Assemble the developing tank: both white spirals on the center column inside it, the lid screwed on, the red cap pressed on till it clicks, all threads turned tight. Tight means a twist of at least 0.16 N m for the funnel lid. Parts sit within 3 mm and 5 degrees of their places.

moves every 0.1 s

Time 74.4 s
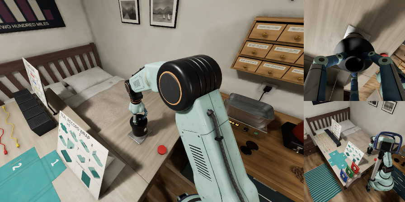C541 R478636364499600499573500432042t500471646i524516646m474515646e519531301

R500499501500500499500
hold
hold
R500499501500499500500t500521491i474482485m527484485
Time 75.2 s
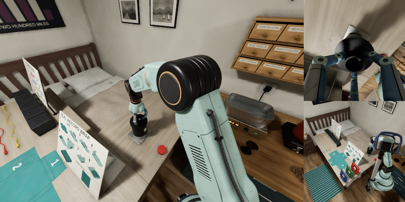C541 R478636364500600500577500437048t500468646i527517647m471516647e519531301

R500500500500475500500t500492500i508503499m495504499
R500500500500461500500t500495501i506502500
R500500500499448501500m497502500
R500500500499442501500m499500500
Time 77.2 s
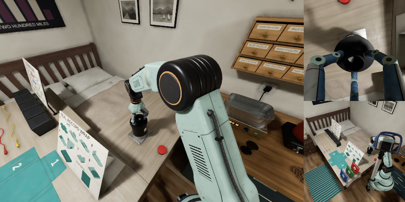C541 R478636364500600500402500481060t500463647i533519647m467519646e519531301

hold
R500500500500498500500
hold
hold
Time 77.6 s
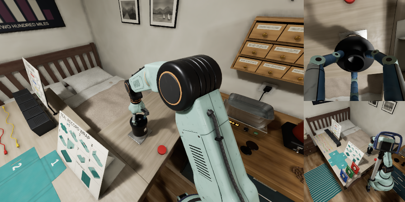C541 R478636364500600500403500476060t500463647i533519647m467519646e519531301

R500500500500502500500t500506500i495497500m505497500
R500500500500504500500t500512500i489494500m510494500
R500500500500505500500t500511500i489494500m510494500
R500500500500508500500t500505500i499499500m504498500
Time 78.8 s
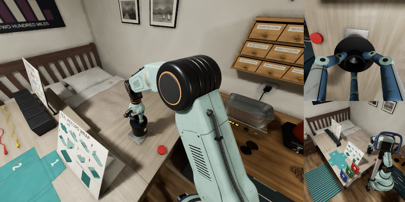C541 R478637364500600500464500593042t500471647i526516646m475514646e519531301

R499499501501558499500
R499500501501558499500
R499500501501558499500
R499499502501556499500i466477478m534482479
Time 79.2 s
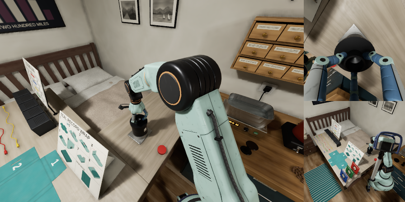C541 R478637364500600499548501587042t500471646i525516646m475514646e519531301

R499499502501546499500
R500499502501535500500
R500499502501530500500
R500499502500528499500
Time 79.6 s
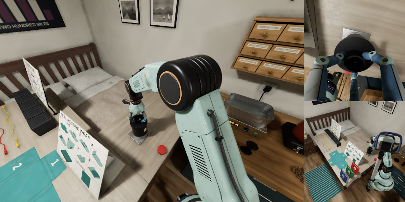C541 R478637363500600500586501551042t500472646i526516646m475514646e519531301

R500499502500527499500
R500499502501527499500
R500499502501528499500
R500499502500527500500
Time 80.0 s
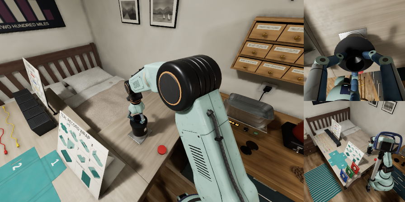C541 R478637363500600500599500512042t500472646i527515646m476516646e519531301

R500500501500498500500
Ri463480478m530477479
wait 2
Ri465477478m533481479
Rt500525488i470480482m529483483
Rt500511496i486491495m513492495
Rt500499500i501500500m499500500
Rt500497500i502501500m498501500
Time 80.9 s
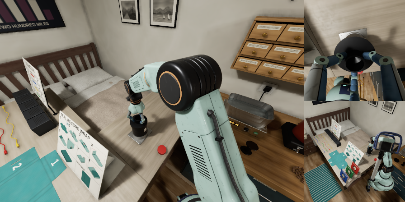C541 R478637363500600500598500519044t500470646i527517647m474515646e519531301

Rt500496500i504502500m497502500
Rt500486500i512506500m488507500
Rt500484500i513507500m485509500
Rt500489500i509505500m490506500
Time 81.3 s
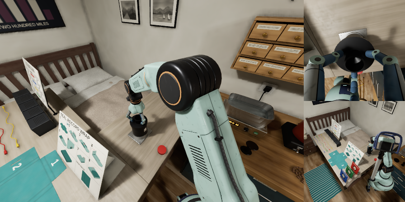C541 R478637363500600500598500519068t500458647i536522647m464520647e519531301

Ri504502500
Ri501500500
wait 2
R500492500
R501483499501500501500
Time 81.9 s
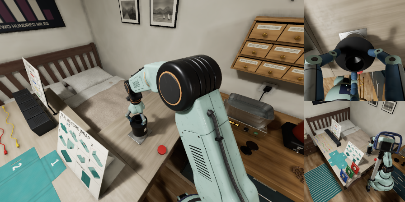C541 R478636363500600500598500519076t500454647i540523647m460523647e519530300

R507475494505500503500
R515474487511501506500
R525484478518501510500
R533497471522502512500
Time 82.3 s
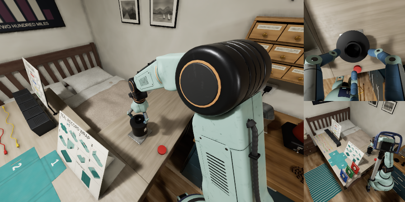C541 R484627359491598516598506519076t500454647i540523647m460523647e529519286

R538502467520502511500
R539504467514502508500
R536513470505502502500
R532524474496502498500
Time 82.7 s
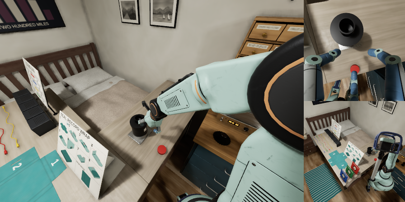C541 R499629346481591536597513518076t500454647i540523647m460523647e541511268

R526534480489502495500
R521540484486502493500
R519543486485501492500
R517543487485501492500
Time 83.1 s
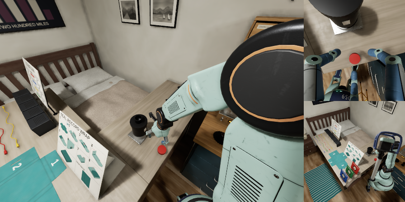C541 R510646338490598520599507514076t500454647i540523647m460523647e537514278

R515542488485501492500
R513539490487501493500
R509531494492501496500
R505522496496500498500
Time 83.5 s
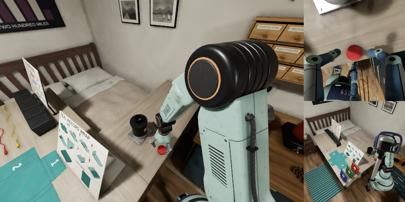C541 R516663333499600501599501511076t500454647i540523647m460523647e531523294

R502511498498500499500
hold
hold
hold
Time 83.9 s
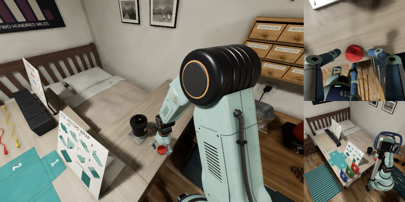C541 R516666332500600499599500511076t500454647i540523647m460523647e530525297

R500505499501500500500t500503500i496498500m504498500
R500511498t500513498i484491497m516491497
R500515499t500505499i494496499m506497499
R500516500t500516497i482489495m519489495
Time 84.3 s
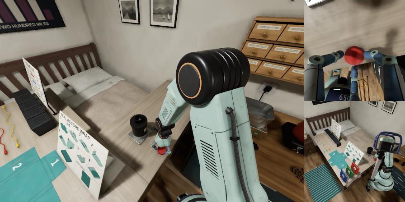C541 R516670332500600500599500511056t500462645i530517645m470517645e529527300

R500516499t500496501i506503501m494504501
R500513500
R500509499t500490502i512507503m488507503
R500506500t500494501i508505502
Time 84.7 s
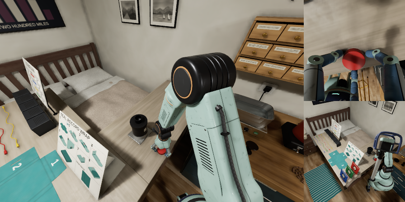C541 R516675332500600500599500511067t500458647i536521647m464521647e527530304

Rt500498500i503502500m498501500
Rt500501500i499500500
Rt500506500i494497500m505497500
Rt500512500i490494500m510494500
Rt500512500i490494500m510494500
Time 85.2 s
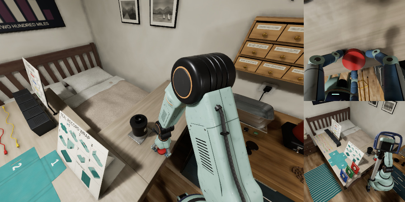C541 R516675332500600500599500511060t500463647i533519647m467519647e527531304

Rt500504499i495497499m504497499
Rt500512496i484491494m515491494
Rt500523491i471483486m528484486
Rt500529487i465479479m535480480
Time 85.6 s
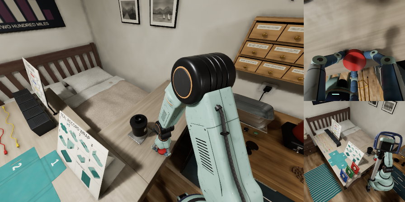C541 R516675332500600500599500511052t500467646i529517646m470517646e527531304

Ri466480480m534481481
hold
hold
R499491500i466479480
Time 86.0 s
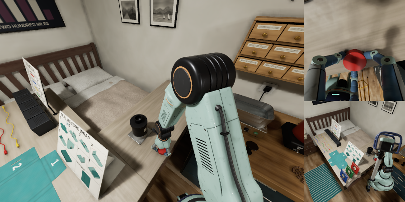C541 R516675332500600500599500511050t500468646i529518646m471517646e527531305

R499480501
R496468503
R492459506
R486456512
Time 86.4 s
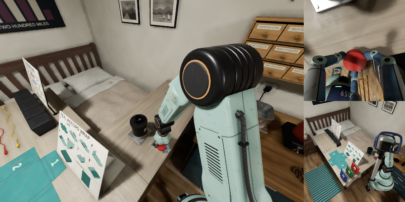C541 R514662333500600501599500511050t500468646i529518646m471517646e531523295

R481458517
R476461521
R472464523
R471465525t500527488i467478480m534482482
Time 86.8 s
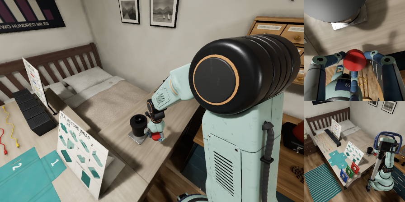C541 R504645341500600500599500511050t500468646i529518646m471517646e531519288

R470466526
R471467525
R474470522
R480476517
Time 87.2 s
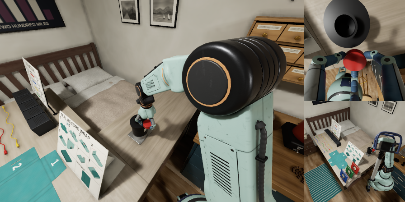C541 R492630352500600500599500511050t500468646i529517646m471517646e529520289

R487483511
R493491505
R498497502
hold
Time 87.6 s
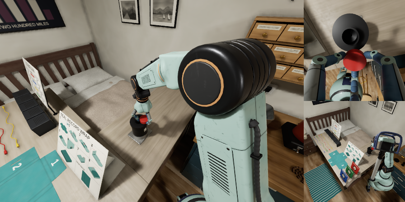C541 R488625355500600500599500512050t500468646i529517646m471517646e528521289

hold
R495500503503500502500
R490501507505500503500
R484502511508500505500
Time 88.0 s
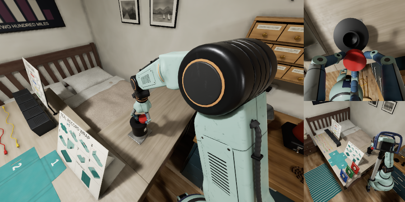C541 R486625356498600504599502512050t500468646i529517646m471517646e527521289

R481503513509500506500
R483505512509500505500
R487506509507500504500
R493506505
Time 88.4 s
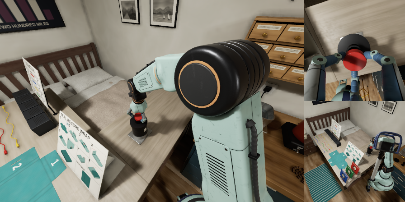C541 R479627362491598515599507512050t500468646i529517646m471517646e526521289

R498505501
R500505500
R500504500
R499504502
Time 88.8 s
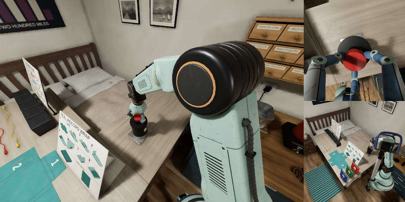C541 R478629362490598516599508512050t500468646i529517646m471517646e525522290

R498503504
R497501505
R498500504
R498500504497500498500
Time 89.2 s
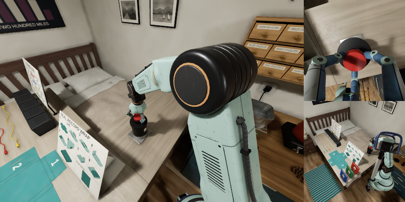C541 R478630363490598516599508512050t500468646i529518646m471517646e524523292

R497500505493500496500
R497501505491500495500
R498501504492501495500
R498501503494501496500
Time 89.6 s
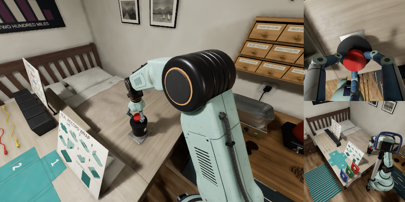C541 R478631364497600504599502511050t500468646i529518646m471517646e521528297

R499502502496500497500
R500503501
R500503500
hold
